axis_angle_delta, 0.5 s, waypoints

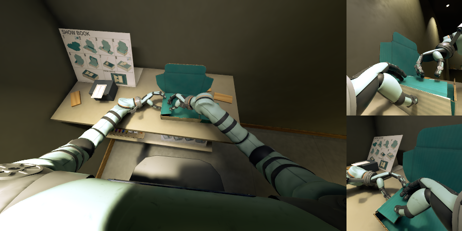R 443 61 89, -18 66 -73, 96 27 0, 24, tips 13 21 104, 18 57 105, 3 58 105. L 480 113 60, -11 -90 -43, -77 35 -53, 50, tips 13 -8 105, 18 -71 105, 4 -71 105. Base. Head 6 56. Camera 109 8 603, 47 5 -88, 10 -100 -1

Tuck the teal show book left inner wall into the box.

right position: 0.4 -0.3 -3.1; rotation: -0.39 -0.04 -0.92 9.4; gripper: 2.4; thumb: 0.0 0.0 0.0; index: 0.0 0.0 -0.1; middle: 0.0 0.0 0.0
left position: -0.3 0.0 -0.3; rotation: -0.14 -0.72 0.69 5.9; thumb: 0.0 0.0 0.0; middle: -0.1 0.0 -0.1
base: 0.0 0.0 0.0
